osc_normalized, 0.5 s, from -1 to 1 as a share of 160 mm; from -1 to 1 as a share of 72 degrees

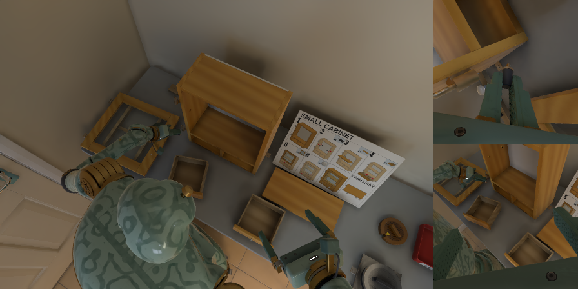R 276 -223 551, 37 73 -58, 91 -42 5, 110. L 396 355 99, 71 -19 -68, -49 56 -67, 10. Base. Camera 110 -162 1181, 31 28 -91, 67 -74 -1

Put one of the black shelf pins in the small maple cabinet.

[-0.002, -0.001, 0.000, 0.000, 0.000, 0.000, -1.00, 0.302, -0.679, 0.282, -0.213, -0.117, -0.067, 0.99, 0.000, 0.000, 0.000]
